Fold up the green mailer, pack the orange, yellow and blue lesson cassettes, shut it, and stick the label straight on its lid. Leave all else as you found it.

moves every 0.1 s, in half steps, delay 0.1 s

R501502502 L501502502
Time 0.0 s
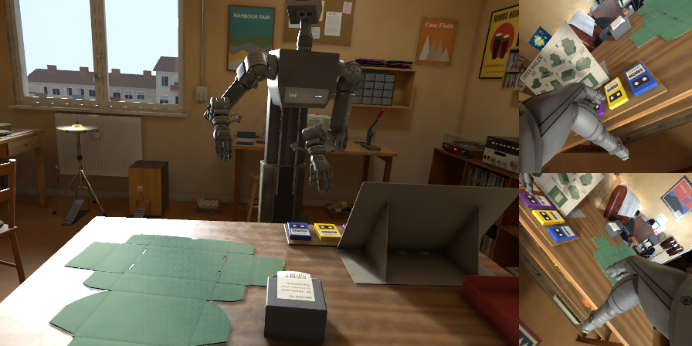C514 R473565571500600500525500403081t513490603i518589604m503590605r489590602l476588586e454537665 L558586561500600500476500597081t513510603i518411604m503410605r489410602l476412586e592557647

B501498499
B503492496
B507484492
B511475487
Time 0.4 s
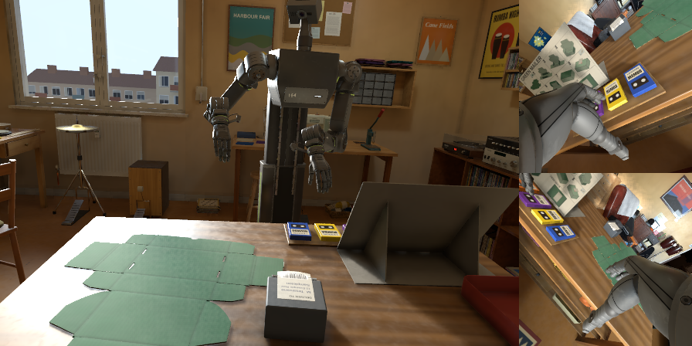C514 R471564570500600500523500403081t513490603i518589604m503590605r489590602l476588586e452537664 L555586560500600500477500597081t513510603i518411604m503410605r489410602l476412586e589557645

R495504496 B514467483
B517460479
B519454476
B521448473
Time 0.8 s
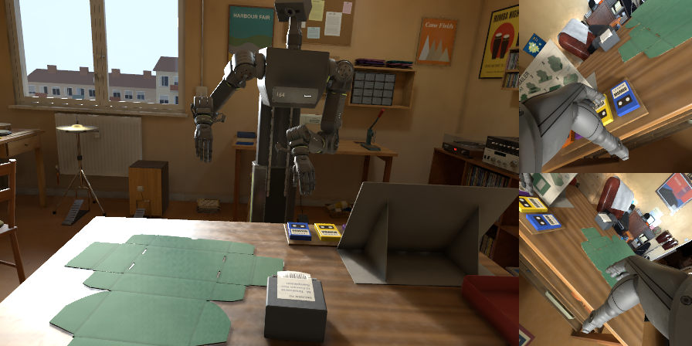C514 R451564564500600500518500402081t513490603i518589604m503590605r489590602l476588586e438537659 L535586548500600500482500598081t513510603i518411604m503410605r489410602l476412586e574557632

B523443471
B525440469
B526437467
B526436467
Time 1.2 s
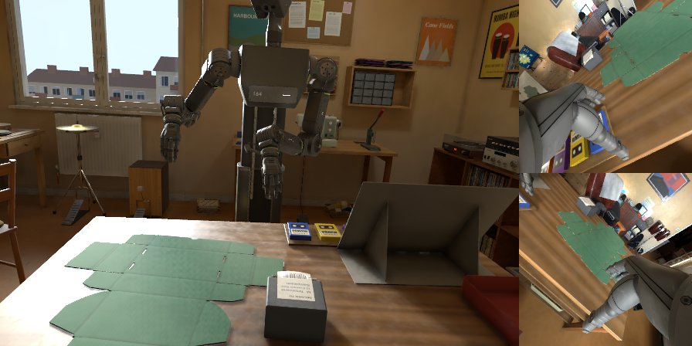C514 R425564558500600500510500401081t513490603i518589604m503590605r489590602l476588586e422537654 L507586536500600500490500599081t513510603i518411604m503410605r489410602l476412586e556557619

B526436467
B525437467
B524439468
B523442470
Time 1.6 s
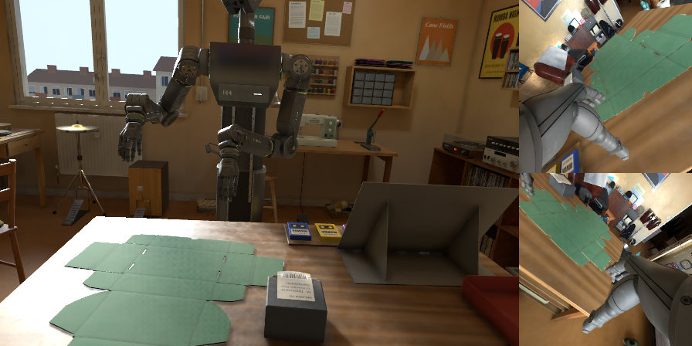C514 R388565553500600500500500400081t513490603i518589604m503590605r489590602l476588586e393537649 L467586523500600500501500600081t513510603i518411604m503410605r489410602l476412586e522557598

B522447473
B520452476
B517459479
B515466482
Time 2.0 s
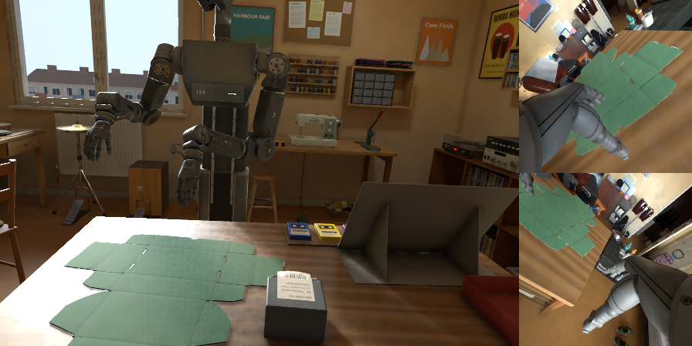C514 R366565550500600501493501400081t513490603i518589604m503590605r489590602l476588586e379536648 L443587515500600501507499600081t513510603i518411604m503410605r489410602l476412586e504557589

B511473486
B508481490
B504490494
hold
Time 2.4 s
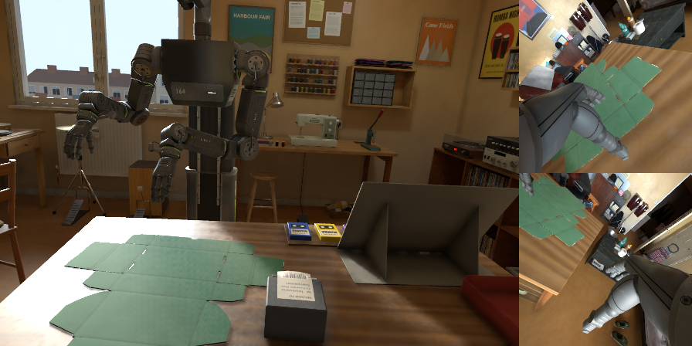C514 R351565554501600500489500401081t513490603i518589604m503590605r489590602l476588586e369536649 L427586515501600500511500599081t513510603i518411604m503410605r489410602l476412586e492558585

hold
hold
hold
hold
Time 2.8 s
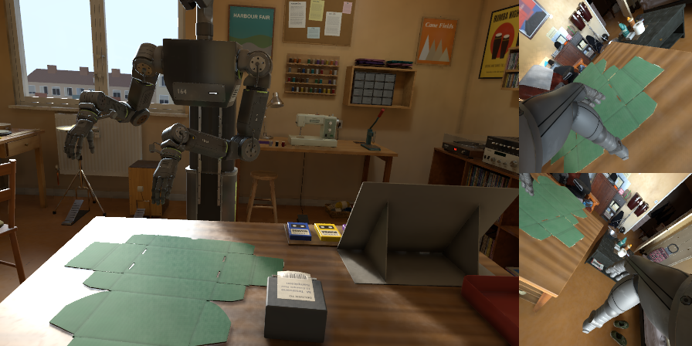C514 R352564552500600500489500401081t513490603i518589604m503590605r489590602l476588586e368536648 L428586513500600500511500599081t513510603i518411604m503410605r489410602l476412586e491558584

hold
hold
hold
hold
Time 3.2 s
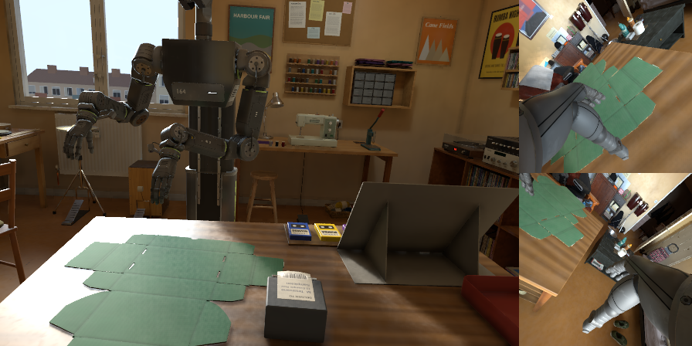C514 R352565552500600500489500401081t513490603i518589604m503590605r489590602l476588586e368536648 L428586514500600500511500599081t513510603i518411604m503410605r489410602l476412586e491558584

hold
hold
R503500500
R510504493498498497500
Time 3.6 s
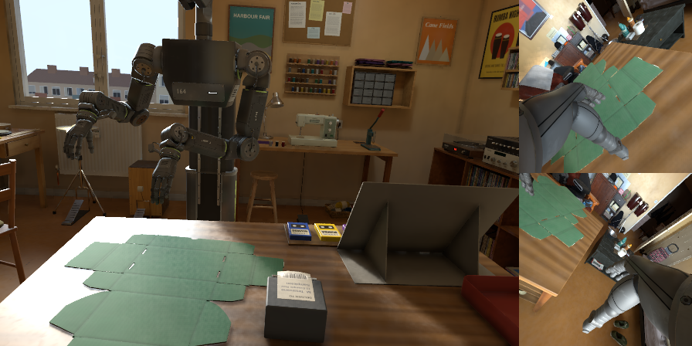C514 R352565552500600500489500401081t513490603i518589604m503590605r489590602l476588586e368536648 L428586514500600500511500599081t513510603i518411604m503410605r489410602l476412586e491558584

R522510482497496492500
R537518466494490485500e494528460
R553526447492486479500e495540442
R574530428489480471500e498548425
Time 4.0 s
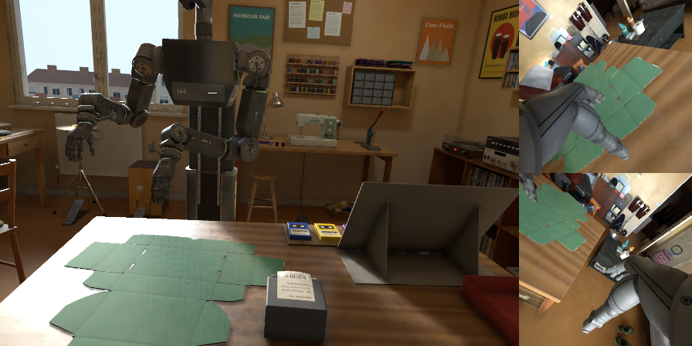C514 R355567548505600498492499400081t513490603i518589604m503590605r489590602l476588586e368538646 L428586514500600500511500599081t513510603i518411604m503410605r489410602l476412586e491558584

R594530408487474465500e500552407
R617524389485466462500e501554388
R640516376483460458500e503554370
R661504368480452458500
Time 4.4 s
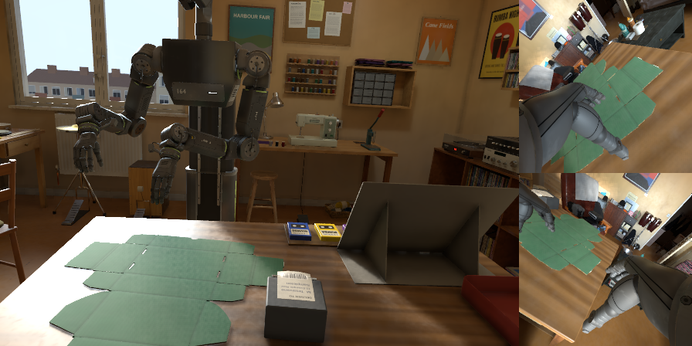C514 R375572529529596494510491401081t513490603i518589604m503590605r489590602l476588586e369548628 L428586514500600500511500599081t513510603i518411604m503410605r489410602l476412586e491558584

R680488364478446459500
R696470365478440462500e508526325
R705456371478436469500e508508312
R707446384478434476500e509488307
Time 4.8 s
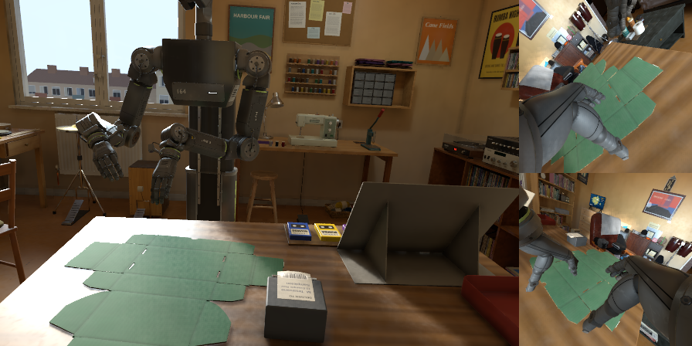C514 R402570509549587496534477409081t513490603i518589604m503590605r489590602l476588586e370554609 L428586514500600500511500599081t513510603i518411604m503410605r489410602l476412586e491558584

R702440400478432483500e511468305
R689438417480434492500e512446307
R668442429481438504500e512424314
R641450436480444514500e515404325
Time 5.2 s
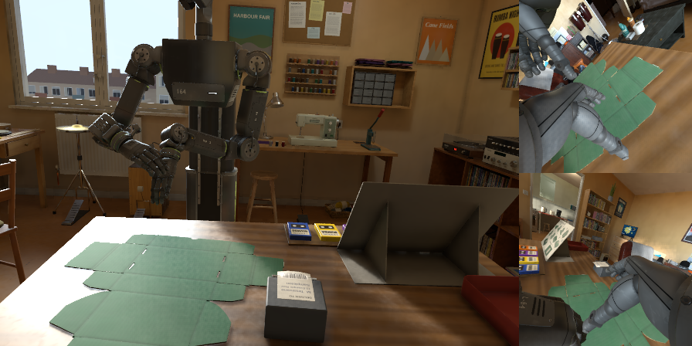C514 R438559491554584509567464435081t513490603i518589604m503590605r489590602l476588586e373547569 L428586514500600500511500599081t513510603i518411604m503410605r489410602l476412586e491558584

R611458438480450524500e515388339
R577466435480458531500e515376356
R542468431478468538500e514366375
R510468421477478541500e513362395
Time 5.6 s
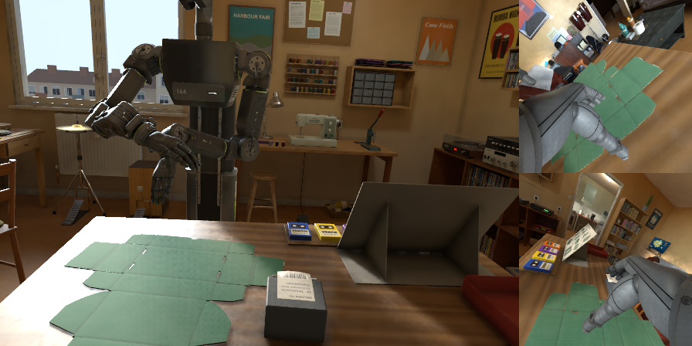C514 R452554482540591513585469457081t513490603i518589604m503590605r489590602l476588586e375534550 L428586514500600500511500599081t513510603i518411604m503410605r489410602l476412586e491558584

R481462415476486542500e513362415
R459454409475494540500e514368431
R445444409473500539500e513376446
R438438414476504535500e514388461
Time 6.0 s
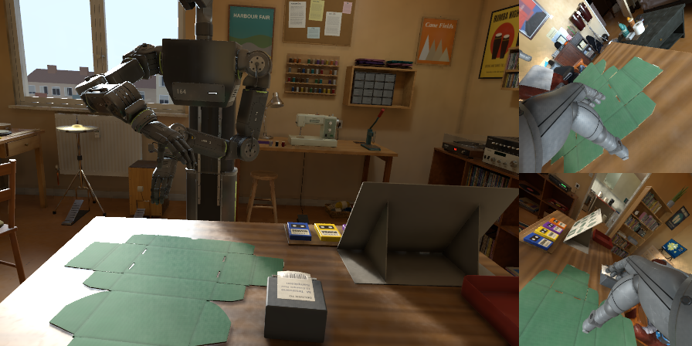C514 R448549467517598503593485467081t513490603i518589604m503590605r489590602l476588586e377511534 L428586514500600500511500599081t513510603i518411604m503410605r489410602l476412586e491558584

R437436422478506531500e515402472
R441438434479508525500e514420478
R450444447481508521500e512438486
R463456465486506515500e510458493
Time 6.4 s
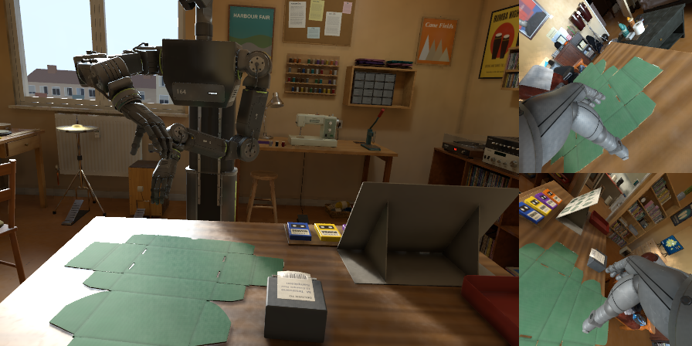C514 R437539453500600490594496466081t513490603i518589604m503590605r489590602l476588586e378493528 L428586514500600500511500599081t513510603i518411604m503410605r489410602l476412586e491558584

R477472482
R491486494496502505500
hold
hold
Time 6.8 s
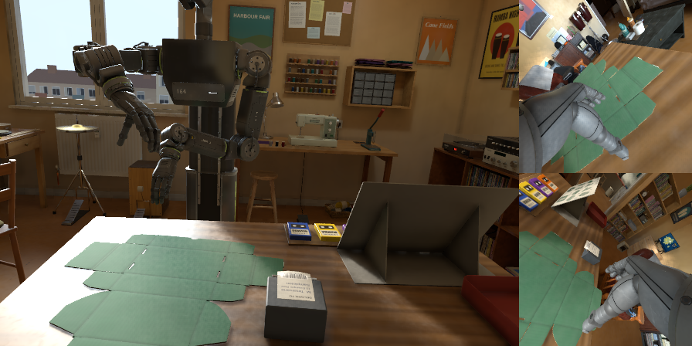C514 R432534448495599486593500464081t513490603i518589604m503590605r489590602l476588586e378487527 L428586514500600500511500599081t513510603i518411604m503410605r489410602l476412586e491558584

hold
hold
L501500502500502500500
L499502498500510497500
L493506493502522496500e501496460
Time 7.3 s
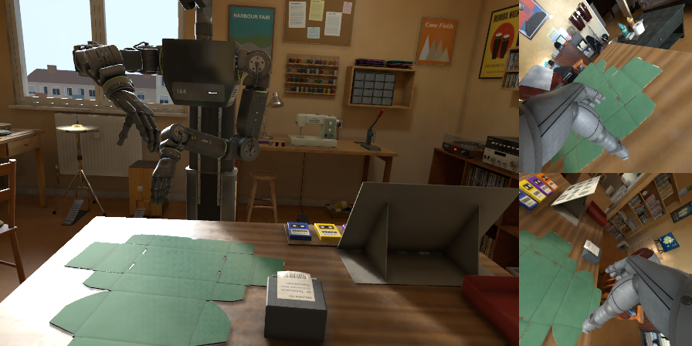C514 R432534448494599485593500463081t513490603i518589604m503590605r489590602l476588586e379487527 L427586514501600500513500599081t513510603i518411604m503410605r489410602l476412586e491558584

L488510487503538493500e513494439
L486514480503554490500e524490417
L493516473504566485500e534480400
L503518463506578481500e543470381
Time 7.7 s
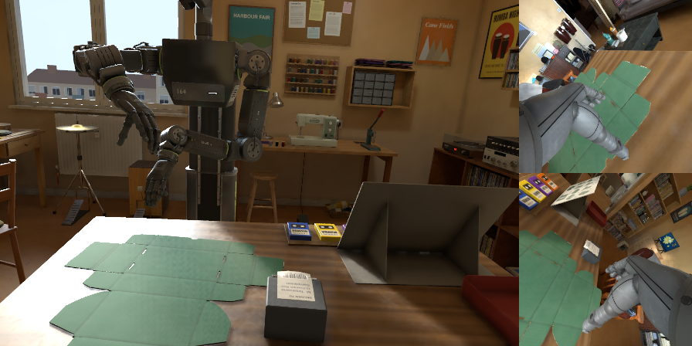C514 R432534448494599485593500463081t513490603i518589604m503590605r489590602l476588586e379487527 L425588511505600501534497594081t513510603i518411604m503410605r489410602l476412586e494557577

L521518450507584478500e552454367
L542514435508586477500e561438358
L568504420509584479500e569418355
L592486402510578480500e573400357
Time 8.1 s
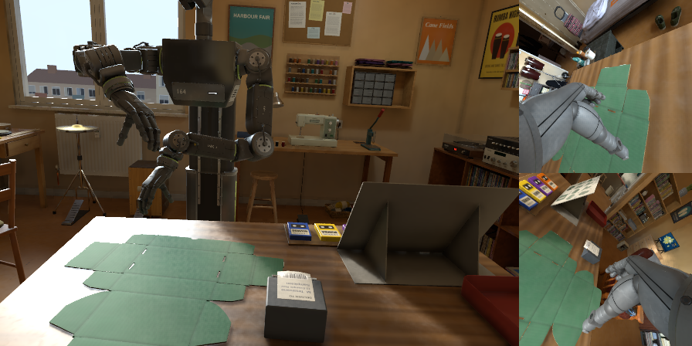C514 R432534448494599485593500463081t513490603i518589604m503590605r489590602l476588586e379487527 L429591503519598499572487568081t513510603i518411604m503410605r489410602l476412586e504551558

L615464386511570485500e576382365
L632436371510560493500e576366379
L642406362506548501500e577354398
L647376358501534512500e575350419
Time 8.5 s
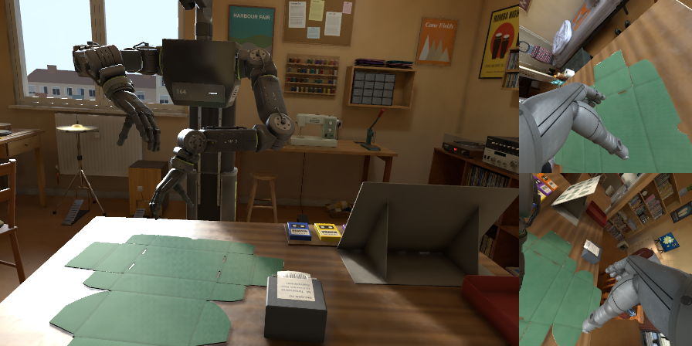C514 R432534448494599485593500463081t513490603i518589604m503590605r489590602l476588586e378487528 L450583481526596494592477530081t513510603i518411604m503410605r489410602l476412586e522528533

L647352358494522519500e570350440
L643332366487512526500e565358461
L637322375478504531500e558370478
L627320392473498531500e550382491
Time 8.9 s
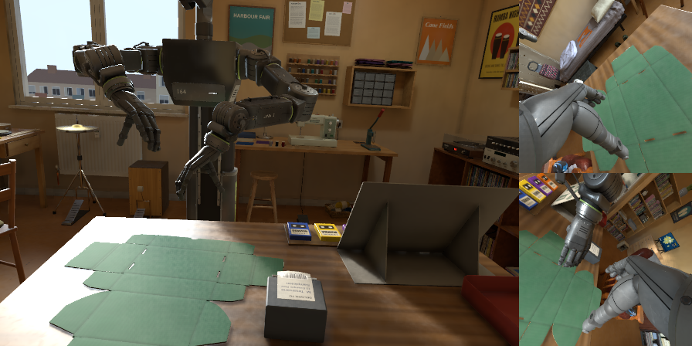C514 R432534448494599485593500463081t513490603i518589604m503590605r489590602l476588586e378487528 L470562460515598488597487521081t513510603i518411604m503410605r489410602l476412586e534509526

L617330409470496531500e539402499
L602348430471494528500e530422504
L585374447475494523500e517442503
L563406465480494517500e506458498
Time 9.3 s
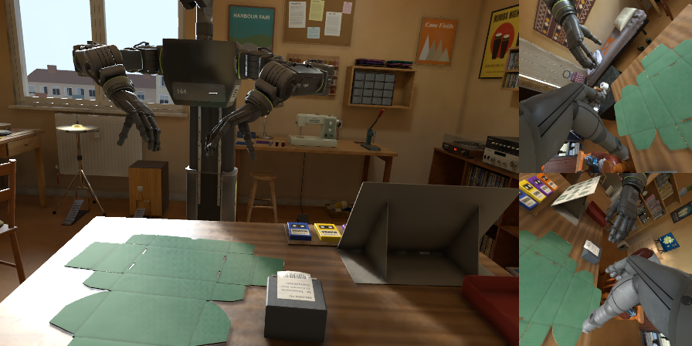C514 R432534448494599485593500463081t513490603i518589604m503590605r489590602l476588586e378487528 L490531443497596471597510524081t513510603i518411604m503410605r489410602l476412586e546489528

L540440481487496512500
hold
R502498506 L508490501
hold
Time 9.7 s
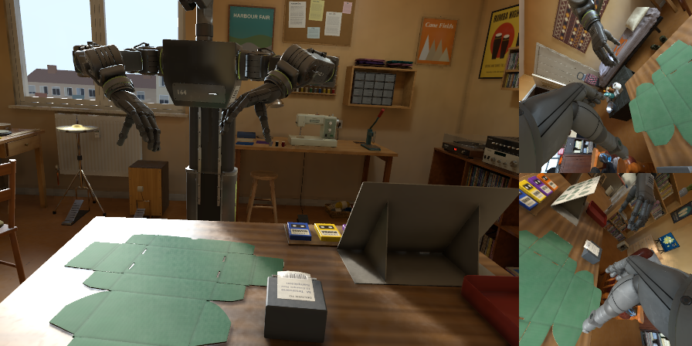C514 R432534448494599485593500463081t513490603i518589604m503590605r489590602l476588586e378487528 L494524440493593465596516525081t513510603i518411604m503410605r489410602l476412586e548486529

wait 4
L505502507
L506502508
hold
hold
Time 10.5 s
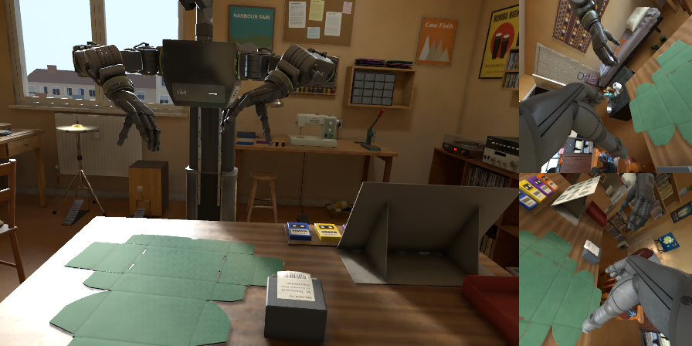C514 R432534448494599485593500463081t513490603i518589604m503590605r489590602l476588586e378487528 L495524440493593465596516524081t513510603i518411604m503410605r489410602l476412586e549486530

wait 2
R502500506 L501502504
R503506508 L501508504
R503518508e513522498 L501518504e480518485
R502530506e513536498 L503532505e480532485
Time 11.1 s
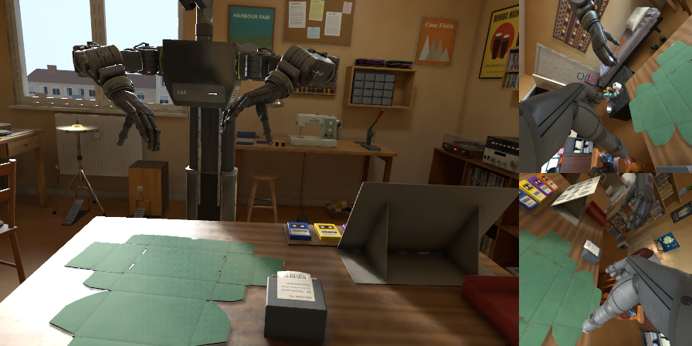C514 R432534448494599485593500463081t513490603i518589604m503590605r489590602l476588586e378488528 L495524440493593465596516525081t513510603i518411604m503410605r489410602l476412586e549486530

R502544506e515548497 L503546505e482548486
R503554505e515558497 L504556502e480556485
R503562505e515566497 L502564503e480562485
R502562506e515568497 L502564503e480562485
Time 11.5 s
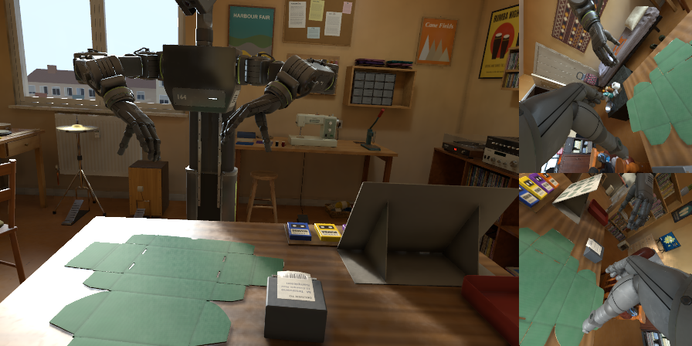C514 R432542448494599485593500463081t513490603i518589604m503590605r489590602l476588586e378496528 L495532440493593465596516525081t513510603i518411604m503410605r489410602l476412586e549494530

R502552506e513560498 L502554503e480554485
R502548506e513556498 L502548503e480552485
R502550506e513558498 L502548503e480552485
R502554506e513560498 L502554506e481556487
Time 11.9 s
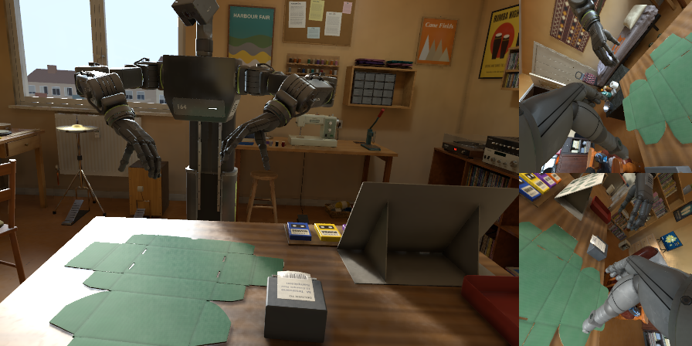C514 R432550448494599485593500463081t513490603i518589604m503590605r489590602l476588586e378502528 L495540440493593465596516525081t513510603i518411604m503410605r489410602l476412586e549501530

R502548506e513558498 L503550505e483554487
R503550505e513558498 L502550503e481554487
R502552506e513560498 L502552503e482556486
R502552506e513560498 L502552503e481556487
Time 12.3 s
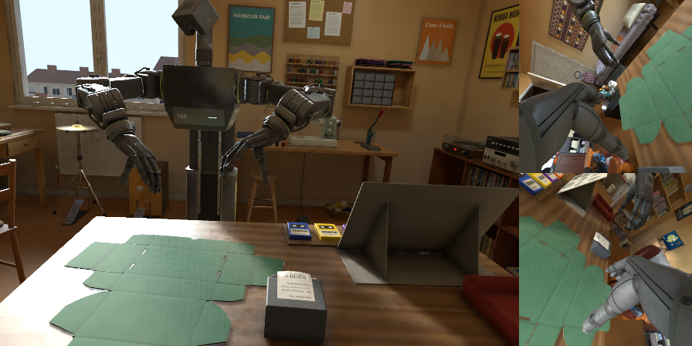C514 R432559448494599485593500463081t513490603i518589604m503590605r489590602l476588586e378511528 L495549440493593465596516525081t513510603i518411604m503410605r489410602l476412586e549510530

R502546506e513554498 L502548503e483550487
R502546506e513554498 L502548503e482550486
R502546506e513554498 L502548503e482550486
R502546506e513554498 L502548503e482552486
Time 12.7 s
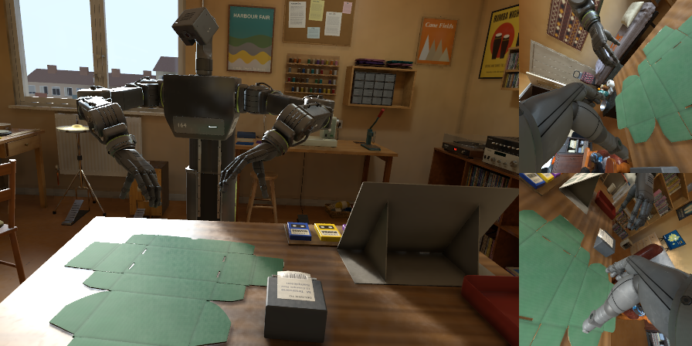C514 R432568448494599485593500463081t513490603i518589604m503590605r489590602l476588586e378519528 L495557440493593465596516525081t513510603i518411604m503410605r489410602l476412586e549518530

R503546505e513556498 L502548503e482552486
R503550505e513558498 L501550504e483554487
R503554505e513562498 L501554504e483558487
R502556506e513564498 L502556503e483560487
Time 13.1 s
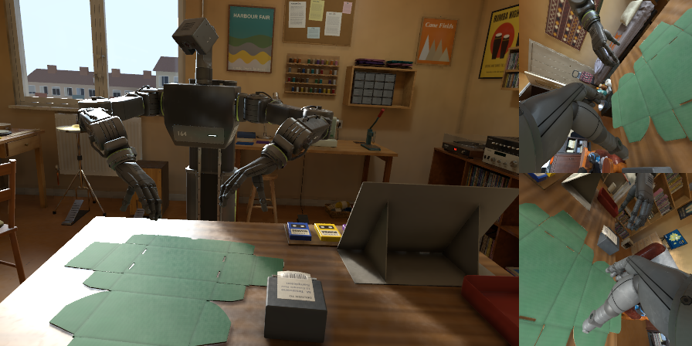C514 R433576449494599485593500463081t513490603i518589604m503590605r489590602l476588586e378528528 L495565440493593465596516525081t513510603i518411604m503410605r489410602l476412586e549526530

R501550504e512560499 L503552505e483556487
R502546506e510556497 L502548503e483552487
R502540506e510554497 L502540503e483550487
R502530506e510544497 L502532503e483540487
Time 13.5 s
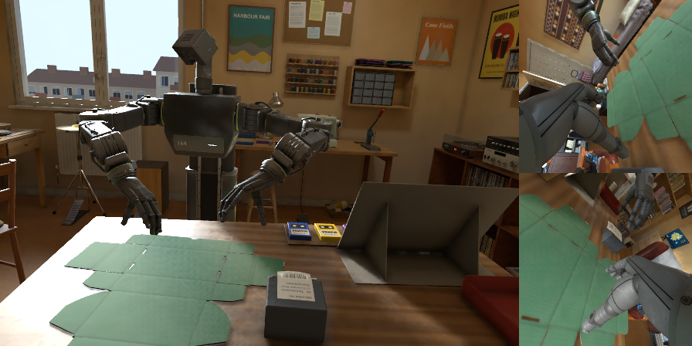C514 R432585448494599485593500463081t513490603i518589604m503590605r489590602l476588586e378537528 L495574440493593465596516525081t513510603i518411604m503410605r489410602l476412586e549535530

R501518504 Le482524486
hold
hold
hold
